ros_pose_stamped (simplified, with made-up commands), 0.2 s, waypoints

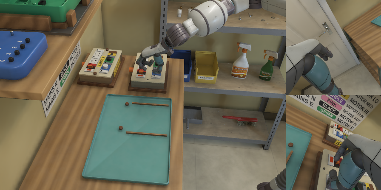R 694 -427 110, 4 -1 -100, 97 -25 4, 16, tips 24 32 133, 26 83 135, 8 55 93. L 459 575 291, 0 1 -100, -100 0 0, 119, tips 21 14 152, 30 -130 154, 6 -130 154. Base. Camera 580 802 953, 9 -77 -63, -99 -12 1
right_pose: {position: {x: 0.6939, y: -0.4266, z: 0.1098}, orientation: {x: 0.790, y: 0.613, z: 0.011, w: 0.018}}
right_gripper: {position: 0.0161}
right_thumb: {thumb_x: 0.0245, thumb_y: 0.0323, thumb_z: 0.1330}
right_index: {index_x: 0.0256, index_y: 0.0829, index_z: 0.1351}
right_middle: {middle_x: 0.0081, middle_y: 0.0546, middle_z: 0.0925}
left_pose: {position: {x: 0.4593, y: 0.5753, z: 0.2913}, orientation: {x: -0.707, y: 0.707, z: 0.003, w: 0.001}}
left_gripper: {position: 0.1190}
left_thumb: {thumb_x: 0.0214, thumb_y: 0.0135, thumb_z: 0.1519}
left_index: {index_x: 0.0299, index_y: -0.1296, index_z: 0.1536}
left_middle: {middle_x: 0.0058, middle_y: -0.1301, middle_z: 0.1545}
base: {forward: 0.0000, left: 0.0000, turn_left: 0.000}

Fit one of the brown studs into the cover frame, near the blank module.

right_pose: {position: {x: 0.7236, y: -0.3748, z: 0.1088}, orientation: {x: 0.863, y: 0.505, z: 0.006, w: 0.022}}
right_gripper: {position: 0.0143}
right_thumb: {thumb_x: 0.0245, thumb_y: 0.0333, thumb_z: 0.1330}
right_index: {index_x: 0.0256, index_y: 0.0839, index_z: 0.1351}
right_middle: {middle_x: 0.0081, middle_y: 0.0546, middle_z: 0.0935}
left_pose: {position: {x: 0.4595, y: 0.5755, z: 0.2907}, orientation: {x: -0.707, y: 0.707, z: 0.002, w: 0.000}}
